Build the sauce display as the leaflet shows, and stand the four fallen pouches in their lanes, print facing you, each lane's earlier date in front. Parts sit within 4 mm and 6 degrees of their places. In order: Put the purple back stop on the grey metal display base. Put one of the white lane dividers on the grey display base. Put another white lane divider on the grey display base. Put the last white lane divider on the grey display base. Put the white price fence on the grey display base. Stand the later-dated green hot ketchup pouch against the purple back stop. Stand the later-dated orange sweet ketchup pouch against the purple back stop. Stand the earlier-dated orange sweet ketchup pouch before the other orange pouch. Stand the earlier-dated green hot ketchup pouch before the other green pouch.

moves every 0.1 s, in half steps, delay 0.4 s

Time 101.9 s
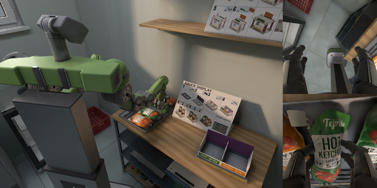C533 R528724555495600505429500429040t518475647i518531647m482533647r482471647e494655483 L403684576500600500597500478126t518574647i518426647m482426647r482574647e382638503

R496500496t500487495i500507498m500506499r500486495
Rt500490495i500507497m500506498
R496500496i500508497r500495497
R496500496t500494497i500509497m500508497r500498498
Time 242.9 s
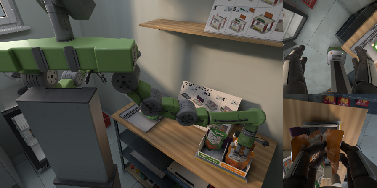C533 R620695405500600500442500419002t518491645i518510647m482515646r482496646e543628413 L398661562500600500600500490126t518574647i518426647m482426647r482574647e387615487

hold
hold
hold
hold
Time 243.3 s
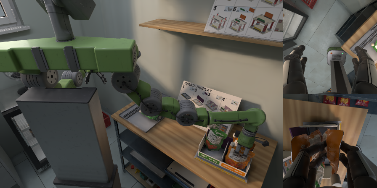C533 R620695405500600500442500419002t518491645i518510647m482515646r482496646e543628413 L398661562500600500600500490126t518574647i518426647m482426647r482574647e387615487

hold
hold
hold
hold
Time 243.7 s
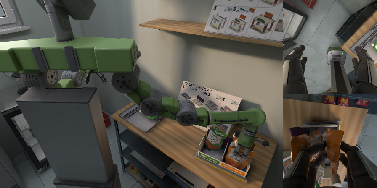C533 R620695405500600500442500419002t518491645i518510647m482515646r482496646e543628413 L398661562500600500600500490126t518574647i518426647m482426647r482574647e387615487

hold
hold
hold
hold
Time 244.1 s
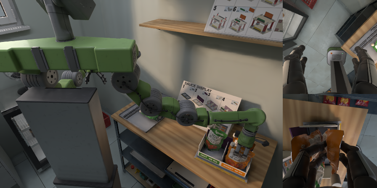C533 R620695405500600500442500419002t518491645i518510647m482515646r482496646e543628413 L398661562500600500600500490126t518574647i518426647m482426647r482574647e387615487

hold
hold
hold
hold
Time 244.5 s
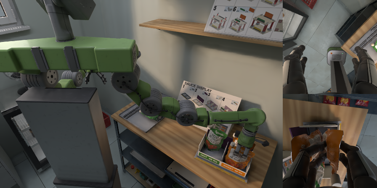C533 R620695405500600500442500419002t518491645i518510647m482515646r482496646e543628413 L398661562500600500600500490126t518574647i518426647m482426647r482574647e387615487

hold
hold
hold
hold
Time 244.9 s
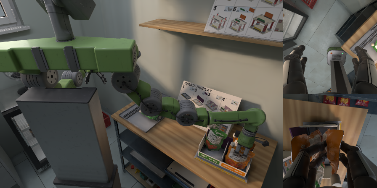C533 R620695405500600500442500419002t518491645i518510647m482515646r482496646e543628413 L398661562500600500600500490126t518574647i518426647m482426647r482574647e387615487

hold
hold
hold
hold
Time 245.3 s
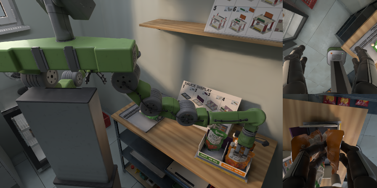C533 R620695405500600500442500419002t518491645i518510647m482515646r482496646e543628413 L398661562500600500600500490126t518574647i518426647m482426647r482574647e387615487

hold
hold
hold
Rr500521488
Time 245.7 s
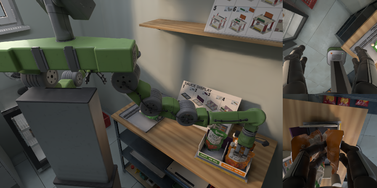C533 R620695405500600500442500419002t518491645i518510647m482515646r482496646e543628413 L398661562500600500600500490126t518574647i518426647m482426647r482574647e387615487

hold
hold
hold
hold
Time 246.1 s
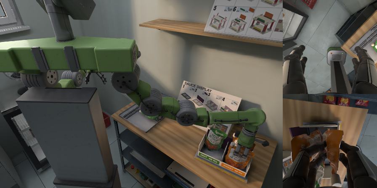C533 R620695405500600500442500419002t518491645i518510647m482515646r482496646e543628413 L398661562500600500600500490126t518574647i518426647m482426647r482574647e387615487

hold
hold
hold
hold
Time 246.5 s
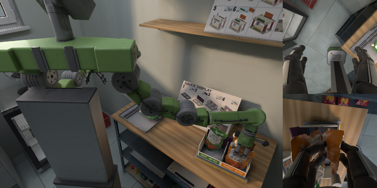C533 R620695405500600500442500419002t518491645i518510647m482515646r482496646e543628413 L398661562500600500600500490126t518574647i518426647m482426647r482574647e387615487

hold
hold
hold
hold
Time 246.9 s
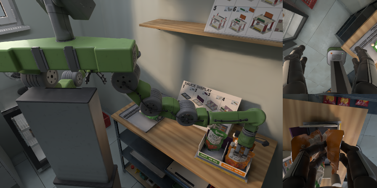C533 R620695405500600500442500419002t518491645i518510647m482515646r482496646e543628413 L398661562500600500600500490126t518574647i518426647m482426647r482574647e387615487

hold
hold
hold
hold
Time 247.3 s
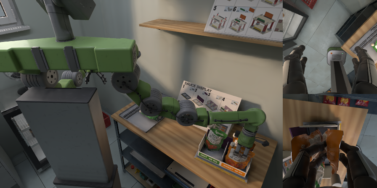C533 R620695405500600500442500419002t518491645i518510647m482515646r482496646e543628413 L398661562500600500600500490126t518574647i518426647m482426647r482574647e387615487

hold
hold
hold
hold
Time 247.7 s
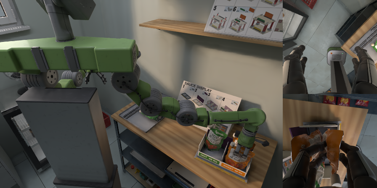C533 R620695405500600500442500419002t518491645i518510647m482515646r482496646e543628413 L398661562500600500600500490126t518574647i518426647m482426647r482574647e387615487

hold
hold
hold
hold
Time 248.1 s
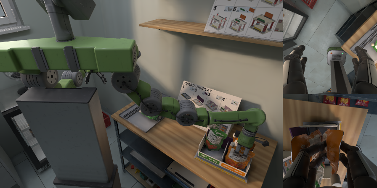C533 R620695405500600500442500419002t518491645i518510647m482515646r482496646e543628413 L398661562500600500600500490126t518574647i518426647m482426647r482574647e387615487

hold
hold
hold
hold
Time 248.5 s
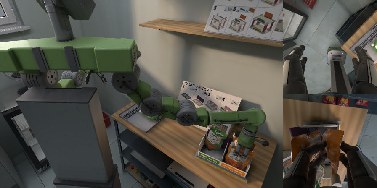C533 R620695405500600500442500419002t518491645i518510647m482515646r482496646e543628413 L398661562500600500600500490126t518574647i518426647m482426647r482574647e387615487

hold
hold
hold
hold
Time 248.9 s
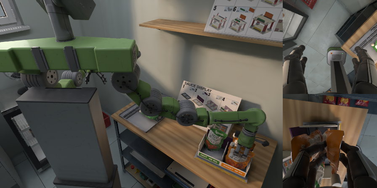C533 R620695405500600500442500419002t518491645i518510647m482515646r482496646e543628413 L398661562500600500600500490126t518574647i518426647m482426647r482574647e387615487

hold
hold
hold
hold
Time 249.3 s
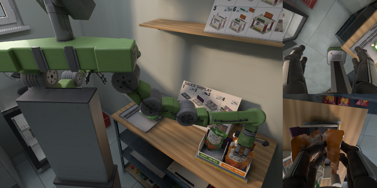C533 R620695405500600500442500419002t518491645i518510647m482515646r482496646e543628413 L398661562500600500600500490126t518574647i518426647m482426647r482574647e387615487

hold
hold
hold
hold
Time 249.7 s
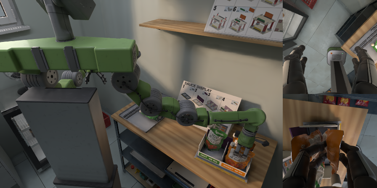C533 R620695405500600500442500419002t518491645i518510647m482515646r482496646e543628413 L398661562500600500600500490126t518574647i518426647m482426647r482574647e387615487

hold
hold
hold
hold
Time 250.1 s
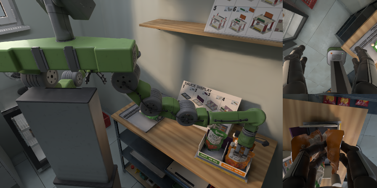C533 R620695405500600500442500419002t518491645i518510647m482515646r482496646e543628413 L398661562500600500600500490126t518574647i518426647m482426647r482574647e387615487

hold
hold
hold
hold
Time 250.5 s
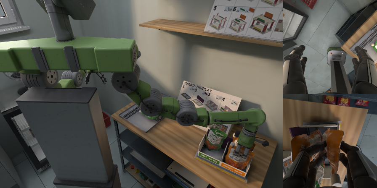C533 R620695405500600500442500419002t518491645i518510647m482515646r482496646e543628413 L398661562500600500600500490126t518574647i518426647m482426647r482574647e387615487

hold
hold
hold
hold
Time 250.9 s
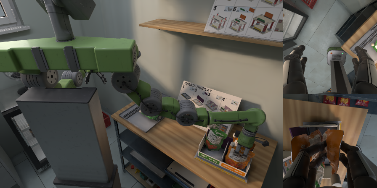C533 R620695405500600500442500419002t518491645i518510647m482515646r482496646e543628413 L398661562500600500600500490126t518574647i518426647m482426647r482574647e387615487

hold
hold
hold
hold
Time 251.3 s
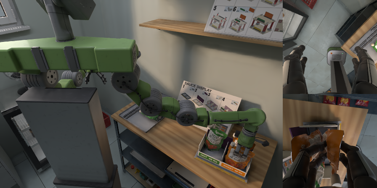C533 R620695405500600500442500419002t518491645i518510647m482515646r482496646e543628413 L398661562500600500600500490126t518574647i518426647m482426647r482574647e387615487

hold
hold
hold
hold
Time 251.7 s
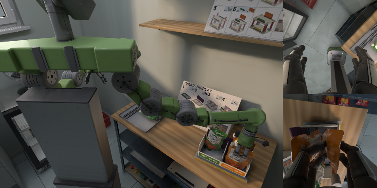C533 R620695405500600500442500419002t518491645i518510647m482515646r482496646e543628413 L398661562500600500600500490126t518574647i518426647m482426647r482574647e387615487

hold
hold
hold
hold
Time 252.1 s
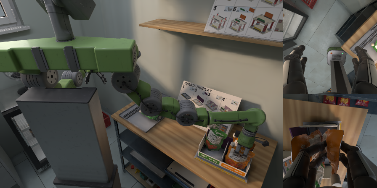C533 R620695405500600500442500419002t518491645i518510647m482515646r482496646e543628413 L398661562500600500600500490126t518574647i518426647m482426647r482574647e387615487

hold
hold
hold
hold
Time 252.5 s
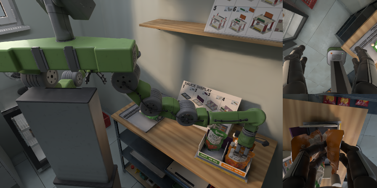C533 R620695405500600500442500419002t518491645i518510647m482515646r482496646e543628413 L398661562500600500600500490126t518574647i518426647m482426647r482574647e387615487

hold
hold
hold
hold
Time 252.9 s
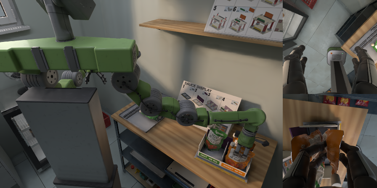C533 R620695405500600500442500419002t518491645i518510647m482515646r482496646e543628413 L398661562500600500600500490126t518574647i518426647m482426647r482574647e387615487

hold
hold
hold
hold
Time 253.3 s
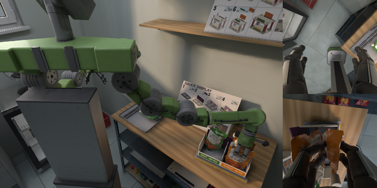C533 R620695405500600500442500419002t518491645i518510647m482515646r482496646e543628413 L398661562500600500600500490126t518574647i518426647m482426647r482574647e387615487

hold
hold
hold
hold
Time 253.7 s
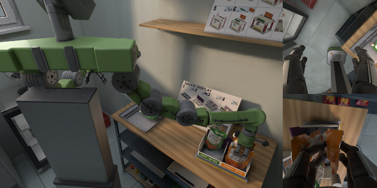C533 R620695405500600500442500419002t518491645i518510647m482515646r482496646e543628413 L398661562500600500600500490126t518574647i518426647m482426647r482574647e387615487

hold
hold
hold
hold
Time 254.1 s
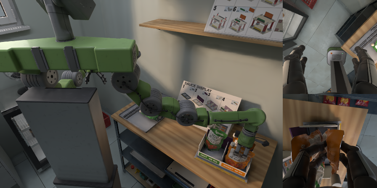C533 R620695405500600500442500419002t518491645i518510647m482515646r482496646e543628413 L398661562500600500600500490126t518574647i518426647m482426647r482574647e387615487

hold
hold
hold
hold
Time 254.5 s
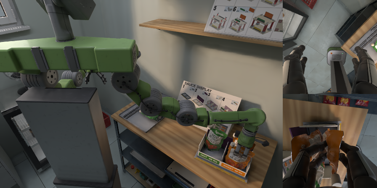C533 R620695405500600500442500419002t518492645i518509647m482515646r482496646e543628413 L398661562500600500600500490126t518574647i518426647m482426647r482574647e387615487

hold
Rt501513494
hold
Rm500477489
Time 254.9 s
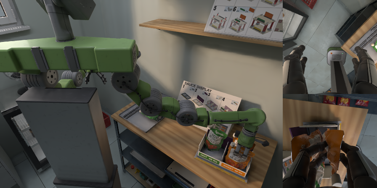C533 R620695405500600500442500419002t517492645i518509647m482515646r482496646e543628413 L398661562500600500600500490126t518574647i518426647m482426647r482574647e387615487

hold
hold
hold
hold
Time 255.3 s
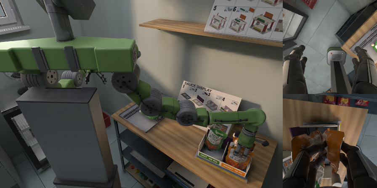C533 R620695405500600500442500419002t518492645i518509647m482515647r482496646e543628413 L398661562500600500600500490126t518574647i518426647m482426647r482574647e387615487

hold
hold
hold
R496502498t501512494i500477488m500478490r500520489
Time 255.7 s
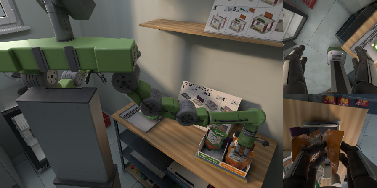C533 R620695405500600500442500419002t518492645i518510647m482515646r482496646e543628413 L398661562500600500600500490126t518574647i518426647m482426647r482574647e387615487

R496506498t501496502i500495498m500494499r500502500
R496504498t500467507i500532505m500529505r500463507
Rt500446503i500558501m500553501r500438502
R496504500t500447497i500560496m500554496r500438496
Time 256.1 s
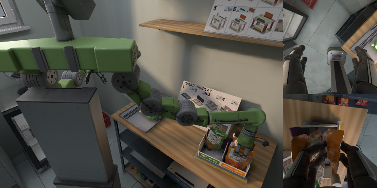C533 R620695405500600500442500419002t518492645i518510647m482515646r482496646e543628413 L398661562500600500600500490126t518574647i518426647m482426647r482574647e387615487

R498502500t500462492i500537494m500534494r500458492
Rt500479493i500513496m500513496
Rt500493498m500502499r500491496
Rt500497499
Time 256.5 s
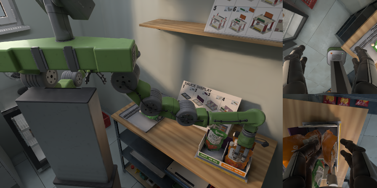C533 R620696405500600500442500419081t518451652i518548652m482550651r482454653e543629413 L398661562500600500600500490126t518574647i518426647m482426647r482574647e387615487

R498492502t500500499
R498472502t500500499r500496498
R498450502
R498430500t500501501
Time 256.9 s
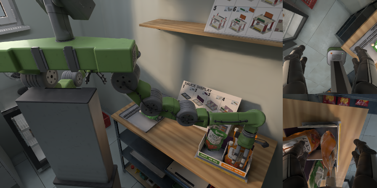C533 R620696405500600500441500419126t518426646i518571647m482572646r482428646e543629413 L398661561500600500599500490126t518574647i518426647m482426647r482574647e387615487

R496422498t500502502r500501500
R496418498r500504502
R496424498t500502501
R498438498
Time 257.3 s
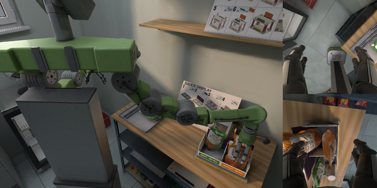C533 R620689406500600500442500419126t518426645i518571647m482571646r482425645e543628413 L398661562500600500600500490126t518574647i518426647m482426647r482574647e387615487

R498456498r500502501
R498474498
hold
hold
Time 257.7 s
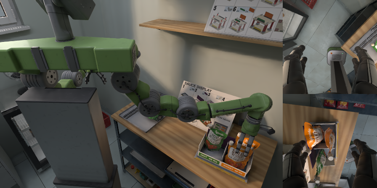C533 R620674406501600500442501419126t518429647i518571647m482571646r482428646e543623413 L398661561500600500600500490126t518574647i518426647m482426647r482574647e387615487

hold
R496498498 B501501499
B507508496
B516518490
